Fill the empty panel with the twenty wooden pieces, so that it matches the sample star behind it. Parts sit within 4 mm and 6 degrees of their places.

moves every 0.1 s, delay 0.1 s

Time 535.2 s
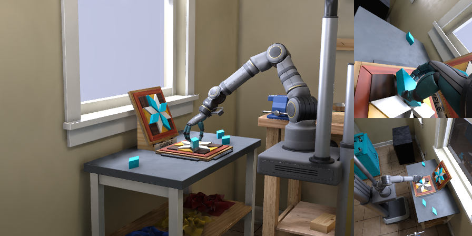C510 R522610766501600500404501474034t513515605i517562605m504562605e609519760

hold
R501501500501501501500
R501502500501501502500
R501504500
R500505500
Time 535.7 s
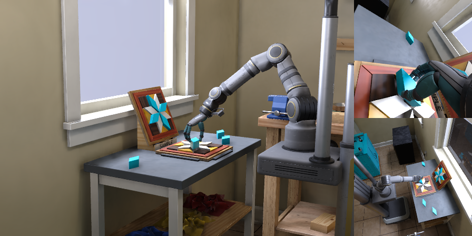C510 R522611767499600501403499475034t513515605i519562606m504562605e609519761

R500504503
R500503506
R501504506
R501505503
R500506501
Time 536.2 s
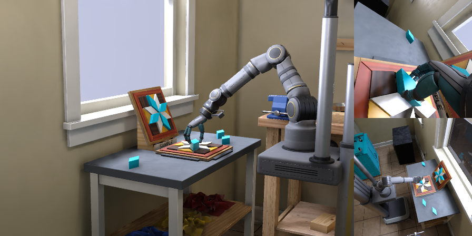C510 R522613768499600501403499475034t513515605i519562606m504562605e609520762

R500507500
R499508499500499500500
R499508498
R499506498
R500503499501499500500
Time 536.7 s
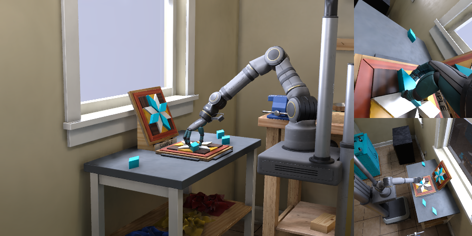C510 R522617767499600501404499474034t513515605i519562606m504562605e608522764

hold
hold
Rt501505499i499497499m500499500
R500501501t500502500i500499500
Rt500499500i500501500m500501500
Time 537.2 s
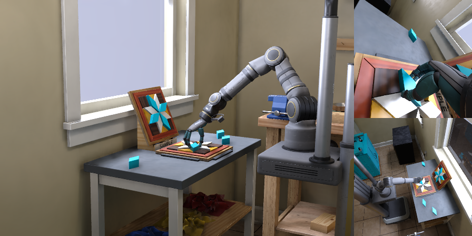C510 R522617767499600502404499473035t513515605i518562606m504563605e608522764

Rt500499500m500501500
Rt500498500i500502500m500502500
R500499500499500500500t500497500i500502500m500503500
R496490497t500494500i500506500m500505500
R490482493498501499500t499493500i500506500m500505500
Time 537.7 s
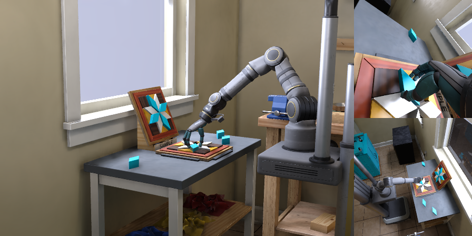C510 R522616767499600501404499473042t513512605i518566606m504567605e608522764

R477483482499502499500t499496500m500503500
R464490472499504499500t500499500
R455497465500504500500t500501499i499500499
R453499463500505500500
R454499463500505501500
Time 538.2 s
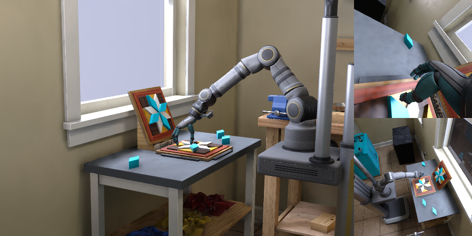C510 R506612755501600500402501478048t513509604i518570605m504569605e595521754

R454499462500505501500
R454499463500504501500
R453500463500504501500
R453500463500504501500
R454500463500505500500
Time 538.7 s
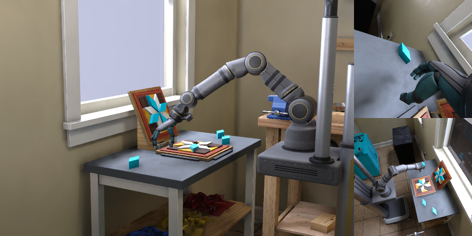C510 R483612736500600499401500486048t513509604i518570605m504569605e579528740

R454499463501505500500
R454499464501505501500
R458500467501504501500
R463502472500504501500
R473505479
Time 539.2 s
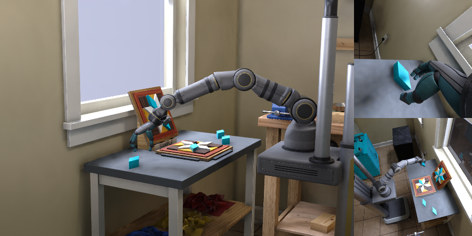C510 R463612720501600500400501493048t513509604i518570605m504569605e567545725

R482508486
R492506494500501501500
R497503498
hold
hold
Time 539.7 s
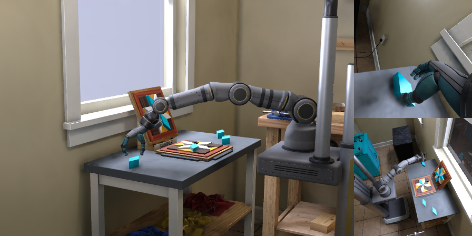C510 R460614717500600500400500494048t513509604i518570605m504569605e564554723

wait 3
R500506503
R500512503
R500515503
R500513502
R500508501
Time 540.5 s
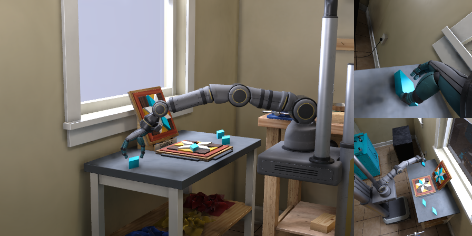C510 R460618718500600500400500494048t513509604i518570605m504569605e563557723

hold
hold
hold
Rt500503500i500497500m500497500
Rt500505500i500495500m500495500
Rt500505500i500495500m500495500
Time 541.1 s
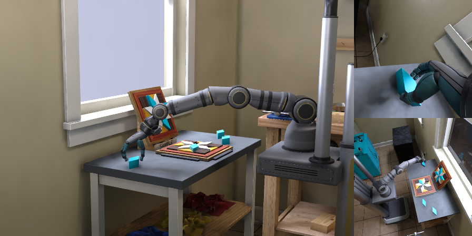C510 R460620718500600500400500494041t513512604i517566605m504566605e563557723

Rt500505500i500495500m500495500
Rt500504500i500495500m500495500
Rt500504500i500496500m500495500
Rt499500500i501500500m500499500
Rt500504500i500499500m500499499
R501497501
R501486501t500505500i500497500
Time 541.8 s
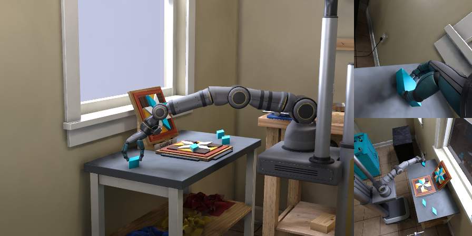C510 R460620718500600500400500494035t513514605i518563605m504563605e563557723

R502473502m500497500
R510464508501505500500
R520464517501510500500
R531474525500516500500
R539487532500519500500
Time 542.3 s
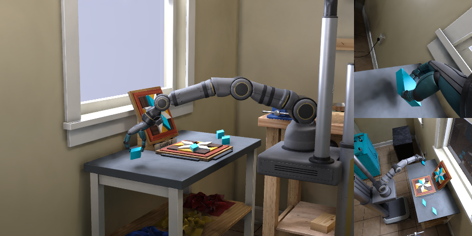C510 R466607722499600501400499504035t513514605i518562605m504562606e568541723

R543497535500521500500
R544499535500522499500
R543500535500522499500
R543500535500522499500
R543500536500522499500
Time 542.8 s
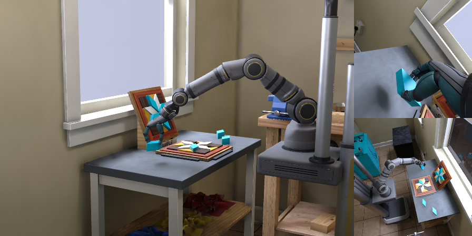C510 R485606738499600500407499537035t513514605i518562605m504562606e580524718

R543500536500522499500
R542499535500522500500
R542500535500522499500
R542500535501523499500
R543500535501523499500
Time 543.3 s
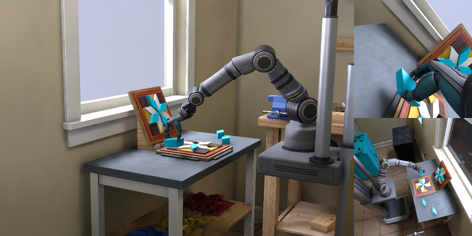C510 R505606754500600500426500567035t513514605i518562605m504562606e588518712

R542499535501522500500
R542499535500522500500
R542500535500522499500t501505499m500498499
R542500534500522499500
R539500533500520499500
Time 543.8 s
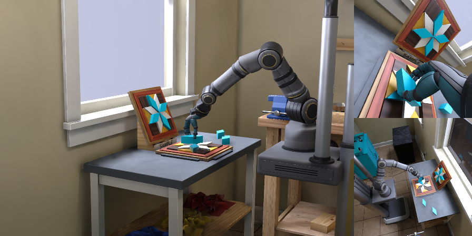C510 R524606770500600500454500589035t513514605i518562605m504562606e592516709

R535501530501518499500
R527505523501514499500
R519507515501510500500
R510506509500505500500
R504503504
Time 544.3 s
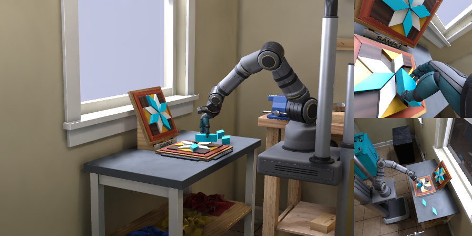C510 R535608779500600501473499596035t514514605i518562606m504562605e591517709

hold
hold
hold
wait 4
R501501500500499502500
R502503500500498504500
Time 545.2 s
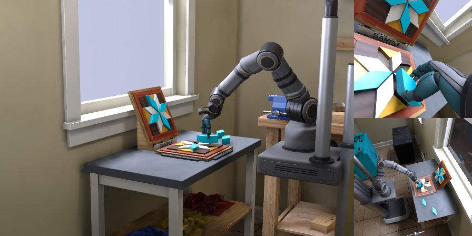C510 R536609780500600500473500596035t514514605i518562606m504562605e590517709

R502508500500498504500
R501511501
R497510501
R494506502500499500500
R495504502
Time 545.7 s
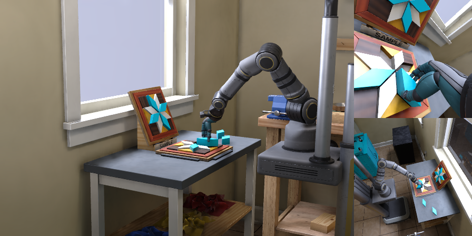C510 R535612780496600500471499596035t514514605i518562606m504562605e589518709

R498505501
R500506501
R500508500
R501508500
R501508500
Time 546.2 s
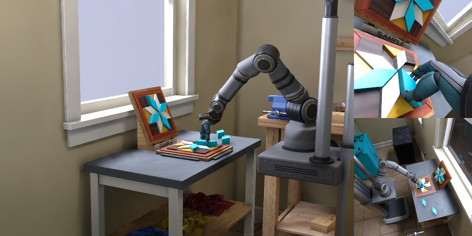C510 R535616780496600500470499595035t514514605i518562606m504562605e587520709

R502505501
hold
hold
hold
R500500500t500503500m500499500
R500501500t500501500i500499500
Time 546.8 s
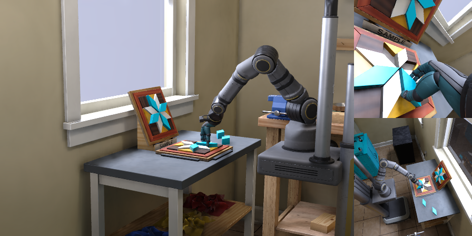C510 R535617780496600500470499595035t513514605i518562606m504562606e586520710

Rt500499500i500501500m500501500
Rt500499500i500502500m500501500
R500500501t500498500i500502500m500503500
R500498502t500498500i500503500m500503500
R503490507500498498500t500495500i500506500m500507500
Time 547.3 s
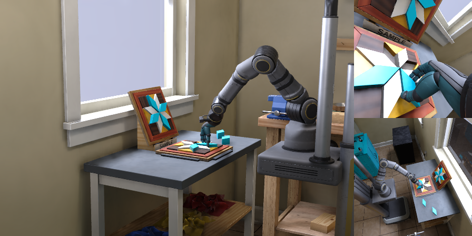C510 R535617780496600500470498595040t513512605i518565606m504565605e586520709

R508481515500496496500t500497500
R518483530500492497500
R527491544499489498500m500501500
R531498550499488500500t499500500
R531499550500488500500
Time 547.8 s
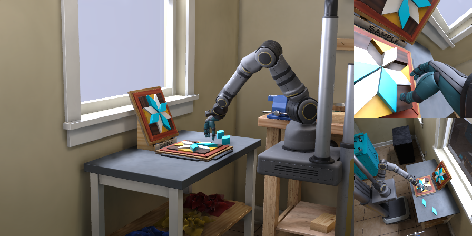C510 R544612794500600500458501591048t513509605i518570606m504570605e593514724

R528499545500488500500
R526499543500489500500
R525499541500490500500
R526499541500490501500e534503543
R527500542500490501500e537507542
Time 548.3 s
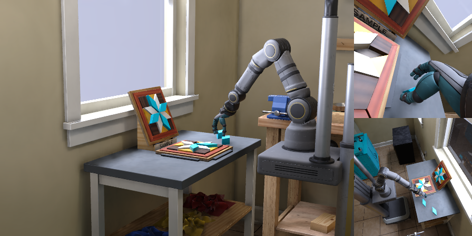C510 R555612813501600500443501582048t512509605i518570606m504570605e606512747

R523502537500491501500e535510538
R518506529500493500500e528511531
R510507516500495500500e517508520
R505505507e508505510
Re503501503
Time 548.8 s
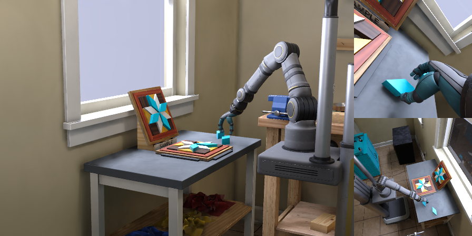C510 R563614825500600500435500576048t512509605i518570606m504570605e617516759

hold
hold
R500500501
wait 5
R499500499
R499501499
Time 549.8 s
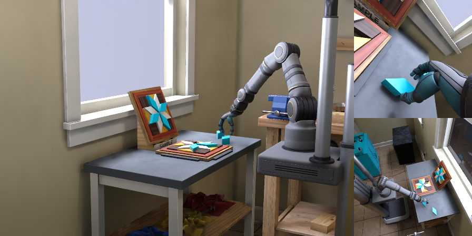C510 R563614825500600500435500576048t512509605i518570606m504570605e617516759

hold
hold
hold
R500506500
R500512500
R499515499
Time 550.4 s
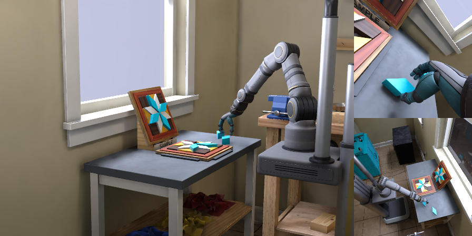C510 R563616825500600500435500576048t512509605i518570606m504570605e617517761

R499513499
R500508500
hold
hold
R500500500
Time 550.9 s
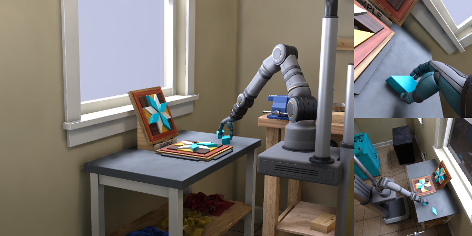C510 R562620824500600500435500576048t512509605i518570606m504570605e616518762

hold
Rt500502500i500498500m500497500
Rt500505500i500495500m500495500
Rm500495500
Rt500504500i500495500m500495500
Rt500504500i500494500m500495500
Rt500504500i500494500m500495500
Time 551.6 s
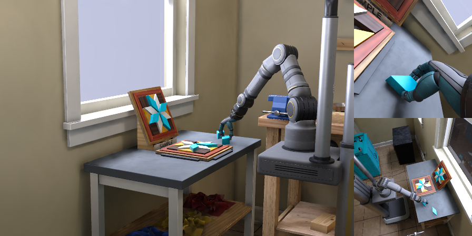C510 R562620824500600500435500576036t513514605i518563606m504563606e616518762

Rt500500499i500499500m500499500
Rt500505499i500498499m500499499
R499498500
R497488499501499501500i500497499m500498499
R493477495501498501500
